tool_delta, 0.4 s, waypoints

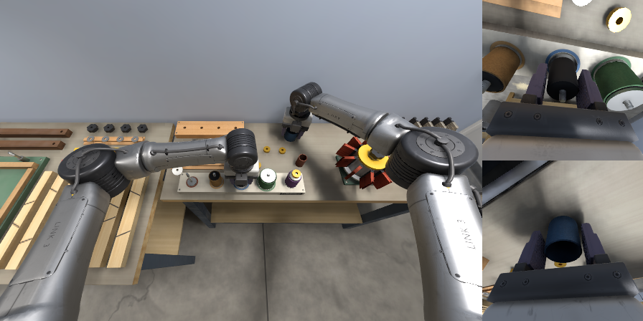R 202 557 442, 0 100 0, 96 0 -26, 54. L 1 525 229, 0 100 0, 100 0 -1, 44. Base. Head 0 61. Camera 1450, 0 87 49, 100 0 0

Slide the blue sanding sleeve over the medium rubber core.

R498499494500500500488 L500500493500500500510 B500500500
